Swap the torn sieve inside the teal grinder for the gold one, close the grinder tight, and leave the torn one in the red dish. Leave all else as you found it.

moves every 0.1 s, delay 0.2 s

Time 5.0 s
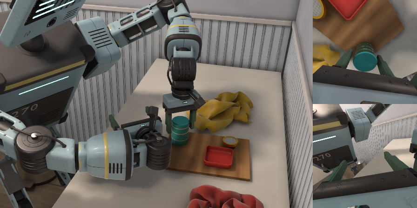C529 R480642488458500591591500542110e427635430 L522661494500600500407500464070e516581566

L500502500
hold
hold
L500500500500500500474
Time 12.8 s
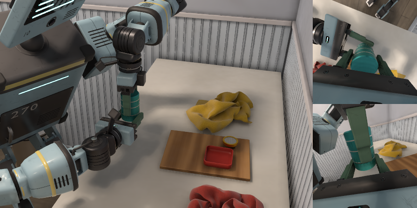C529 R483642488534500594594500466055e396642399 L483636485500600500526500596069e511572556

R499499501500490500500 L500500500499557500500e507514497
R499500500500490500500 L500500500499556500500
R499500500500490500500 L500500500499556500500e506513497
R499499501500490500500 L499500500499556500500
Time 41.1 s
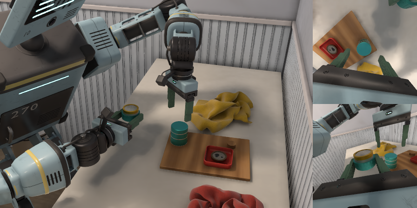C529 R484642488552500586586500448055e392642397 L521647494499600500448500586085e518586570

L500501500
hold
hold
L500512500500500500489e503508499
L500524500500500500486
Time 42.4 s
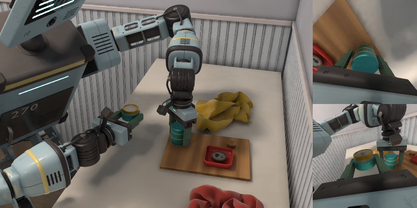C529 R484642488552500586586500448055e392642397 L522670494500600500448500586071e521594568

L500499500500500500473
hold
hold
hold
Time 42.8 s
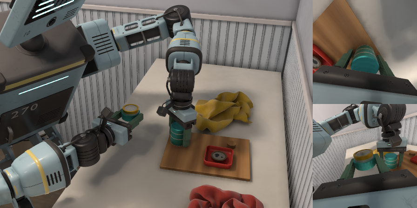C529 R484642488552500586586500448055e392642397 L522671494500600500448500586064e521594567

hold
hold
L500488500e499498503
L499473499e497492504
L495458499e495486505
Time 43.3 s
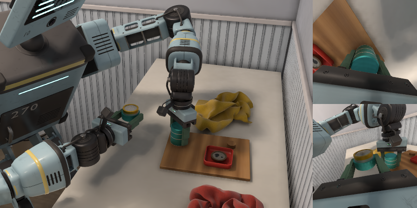C529 R484642488552500586586500448055e392642397 L522671494500600500448500586056e521594567

L491449498e493481504
L488445497e492479501
L486445496e491478499
L479448495e490477496
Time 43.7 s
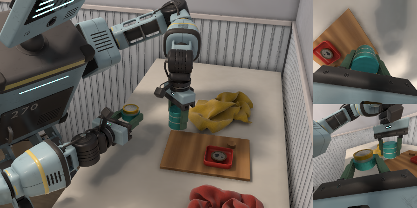C529 R484642488552500586586500448055e392642397 L519652493500600499448501586056e519589570

L470455494e490477492
L458467491e490478488
L450480489
L448492489
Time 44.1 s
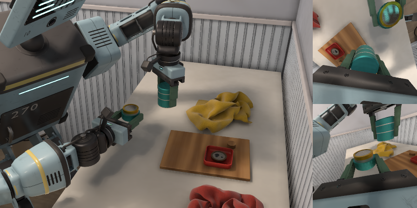C529 R484642488551500586586500449055e392642397 L509631491500600499448501585056e515579568

L450498489
L462505492e494491482
L476509495500500501500
L489509498
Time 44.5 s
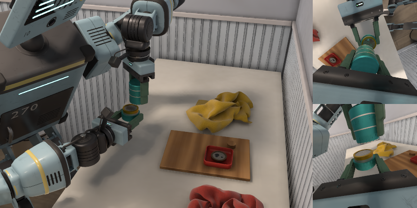C529 R483642488551500586586500449055e392642397 L487628486501600500448501586056e510570560

L497505499
L499503500
hold
hold
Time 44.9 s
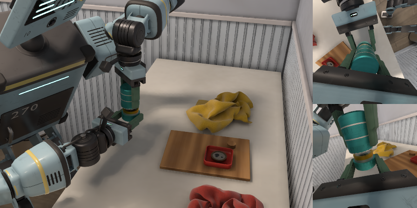C529 R484642488551500586586500449055e392642397 L483631485500600500448500586056e509570557

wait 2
L501503500
L502507499
L502507500
L500505500
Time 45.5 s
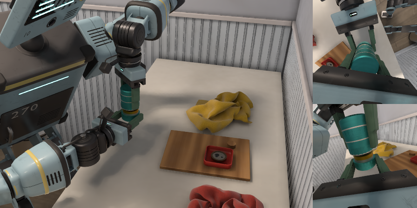C529 R483642488552500586586500448055e392642397 L483632485500600500448500586056e510570557

L500505500
L500505500
L500505500
L500504500
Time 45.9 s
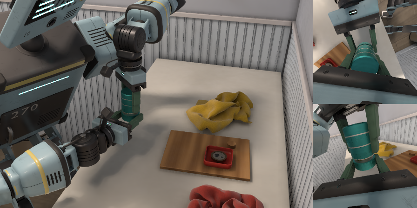C529 R483642488552500586586500448055e392642397 L483635485500600500448500586056e510571556

hold
hold
hold
R499499500500495500500 L500501500500523500500e505508498
R498499500500491500500 L500501500500546499500
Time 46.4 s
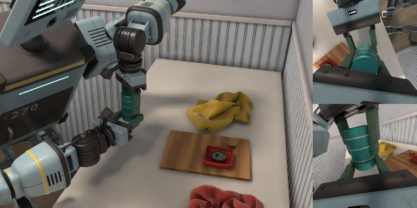C529 R484642488552500586586500448055e392642397 L483636485500600499448500586056e510571556

R499499501500489500500 L501502501500556499500e510516497
R499499501500489500500 L501501501500557500500
R499499500500489500500 L500501501500557500500
R498499500500489500500 L500501501500556500500e507514496
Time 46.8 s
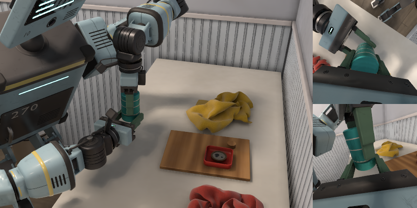C529 R483642488542500591591500458055e394642398 L483636485500600499499501600056e513575555

R498499500500490500500 L500502501500556500500
R499500500500490500500 L501502501500557500500e507514497
R498499500500489500500 L500501501499557500500
R498499500500489500500 L500501501500556500500e506514497
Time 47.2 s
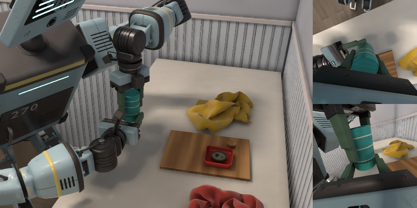C529 R483642489527500596596500473055e399642401 L483636485500600500573500568056e516581554

R498499500500489499500 L500501501500556500500
R498499499500489499500 L501502501500557500500e505513497
R498499500500489500500 L501501501500557500500
R498499500500489500500 L501501501500557500500e505513497
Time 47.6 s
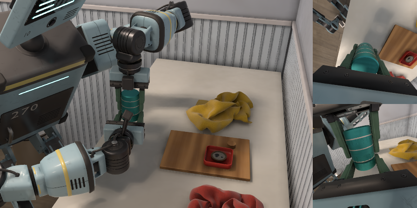C529 R482642489509500600600500491055e404641405 L483636485500600499598500482056e518586553

R498499500500489499500 L501501501500556500500
R498500500500489499500 L501502501500556500500e504513496
R497500500500489499500 L500502501500557500500
R497499500500489499500 L501501501500557500500e504513497
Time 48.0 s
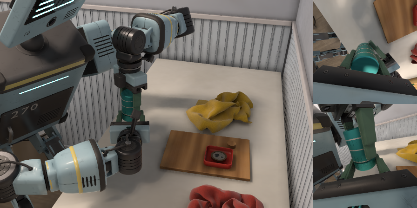C529 R482642489493500600600500507055e411640410 L483636485501600499553499415056e520590552

R497499500500488499500 L501501501500557500500
R497500500500488499500 L501502501500556500500e503512497
R498500500500489499500 L501501501500556500500
R498499500500489500500 L501501501500556500500e503513497
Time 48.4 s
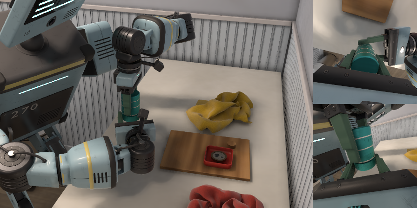C529 R481642488477500597597500523055e417638417 L483636485501600499472500404056e521595550

R497499500500489500500 L501501501500556500500
R498500500500490500500 L501501501500552500500e501502501
R498499500500493500500 L501501500500534500500
L501501500500513500510
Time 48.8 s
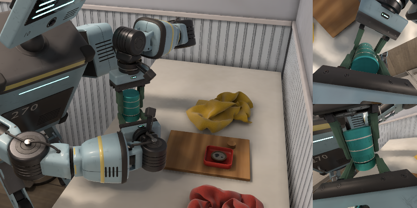C529 R480642488462500592592500538055e424636426 L483636485500600500411500455056e522599549

L501502500500502500508
hold
hold
R501500500500501500500 L500499500500498500505e498493501
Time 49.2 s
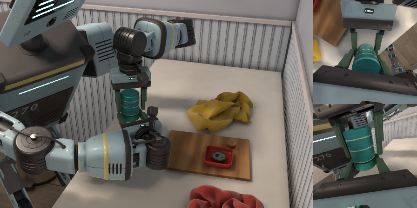C529 R480642488458500591591500542055e427635430 L484637485500600500404500474064e522599549

R501500500500506500500 L500499500501478500500e495481504
R502500501500511499500 L500499500501455500500
R501500500500514499500 L499499500501443500500e496485505
R502500500500515500500 L500500500501440500500
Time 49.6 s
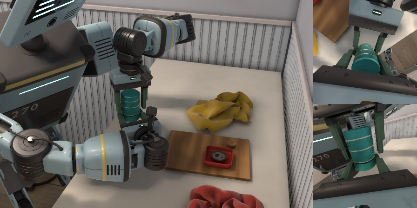C529 R480642488461500592592500539055e425636428 L484637485500600500408500462069e521596550

R502500500501515500500e478504473 L500500500501439500500e496489503
R502500500501515500500 L500499500501440500500
R502499499500515500500 L500500500501440500500e496489503
R502499499500514500500 L500500500501440500500
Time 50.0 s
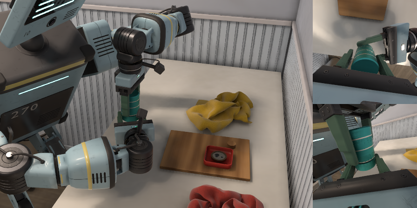C529 R481642489483500599599500517055e417638416 L484637485500600500480500402069e520589552

R502500500500514500500 L500500500500443500500e496490504
R502500500500513500500 L500499500500446499500e498495502
R501500499500513500500 L500499500501446500500
R502499499500514499500 L500500500501443500500e496491502
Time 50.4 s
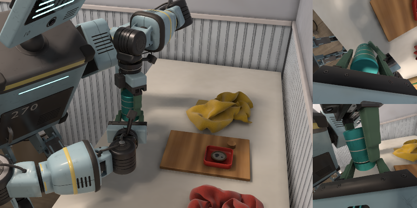C529 R482642489505500600600500495055e408640408 L484637485500600500561500421069e518584554

R502499499501515499500 L500500500501440500500
R501499499501514500500 L500500500501440500500e495488503
R501500499500514500500 L500499500501440500500
R502500500500514500500 L500500500500440500500e493487503
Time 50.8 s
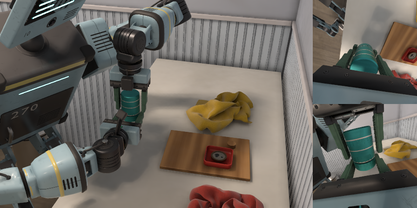C529 R483642488523500597597500477055e400642402 L483637485500600500599500483069e516581554

R502500500500515500500 L500500500500440500500
R501500499500515500500 L500499501501440500476e492487502
R500499499500510499500 L500499500501455500500
L500500500500479500500
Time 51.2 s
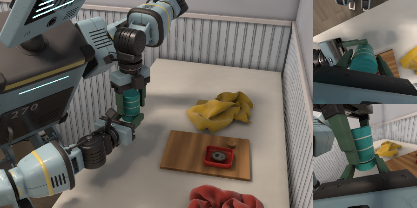C529 R483642488546500589589500454055e394642398 L484637485500600500568500574068e513575556

R500499499500501500500
hold
R499499500500496500500 L500501500501516500500
R499499500500490500500 L500501500500540499500e507511497
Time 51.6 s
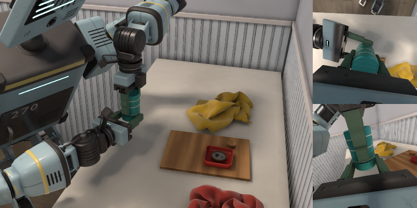C529 R484642488552500586586500448055e392642397 L483636485500600499543501590056e511572556

R499500501500486500500 L501501501500556499500
R499500501500486500500 L501501501500560500500e509516498
R498500500500486500500 L500501501500561500500
R497499500500485500500 L500500501500561500500e508515497
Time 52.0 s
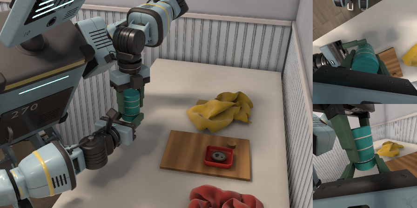C529 R483642488541500591591500459055e394642399 L483636485501600499580500560056e513575555

R497499500500485500500 L500500501500561500500
R498500500500486500500 L501501501500560500500e507515497
R498500500500486499500 L501501501500560500500
R497500500500485499500 L501501501500560500500e506514497
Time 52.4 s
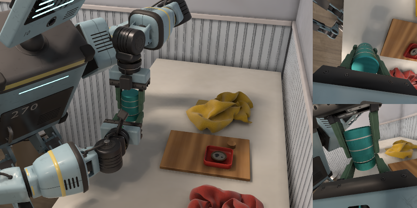C529 R482642489518500598598500482055e401642403 L483636485501600499594499465056e516581554

R497500500500485499500 L501500501500561500500
R497500500500485500500 L501501501500561501500e505514497
R497500500499485499500 L501501501500560501500
R497500500499485499500 L501500501500560500500e505514497
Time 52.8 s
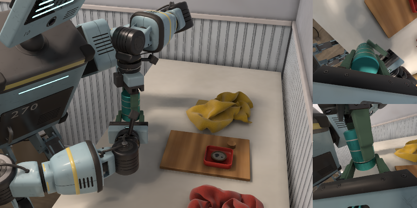C529 R482642489496499600600501504055e409641409 L483636485501600499531499405056e518586553

R497499500500485499500 L501500501500560500500
R497500500500485499500 L501501501500560500500e504513496
R497500500500485499500 L501501501500561500500
R497500500500486499500 L501501501500561500500e503513495
